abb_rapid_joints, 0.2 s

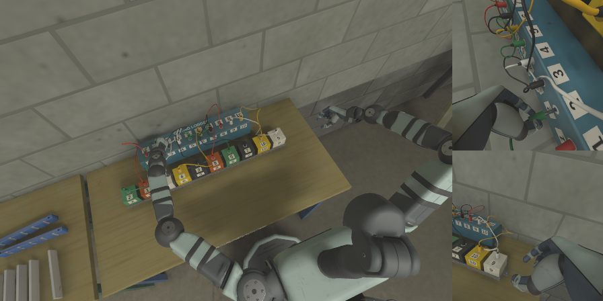R joints 166 32 -20 110 -21 -19 -4, 511 -305 1066, 7 57 -82, 99 -13 -1, 16, tips 13 20 104, 12 59 105, 6 37 63, -8 34 55. L joints 95 42 75 52 24 0 -141, 754 386 961, 58 49 -65, -65 76 0, 4, tips 14 -26 104, 13 -48 106, 5 -38 54, -8 -36 48. Torso joints 701. Base. Camera 119 223 1915, 45 -12 -89, -37 -93 -6
T_ROB_R: MoveAbsJ [166.1,32.0,-20.0,109.5,-20.7,-19.4,-3.6], vmax, fine, tool0;
T_ROB_R: g_MoveTo 15.6;
T_ROB_R: Set_thumb [12.5,19.6,104.2];
T_ROB_R: Set_index [12.5,58.9,105.0];
T_ROB_R: Set_middle [5.6,36.7,62.6];
T_ROB_R: Set_ring [-8.0,33.8,55.1];
T_ROB_L: MoveAbsJ [94.9,42.0,74.7,52.2,24.0,-0.3,-141.0], vmax, fine, tool0;
T_ROB_L: g_MoveTo 4.1;
T_ROB_L: Set_thumb [13.8,-26.1,104.4];
T_ROB_L: Set_index [13.3,-47.9,105.9];
T_ROB_L: Set_middle [5.2,-37.8,53.8];
T_ROB_L: Set_ring [-8.2,-35.8,48.2];
Set_torso [701.3];
Set_base [0.0,0.0,0.0];

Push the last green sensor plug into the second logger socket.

T_ROB_R: g_MoveTo 15.9;
T_ROB_R: Set_thumb [12.5,19.2,104.6];
T_ROB_R: Set_index [12.4,59.2,105.0];
T_ROB_R: Set_middle [5.6,36.7,62.7];
T_ROB_R: Set_ring [-7.9,33.8,55.2];
T_ROB_L: MoveAbsJ [94.0,42.7,74.5,53.5,22.2,0.8,-141.1], vmax, fine, tool0;
T_ROB_L: g_MoveTo 0.0;
T_ROB_L: Set_thumb [14.4,-34.6,101.9];
T_ROB_L: Set_index [14.8,-38.5,102.4];
T_ROB_L: Set_middle [5.1,-37.7,53.2];
T_ROB_L: Set_ring [-8.2,-35.8,47.2];
Set_base [-0.1,0.0,0.0];
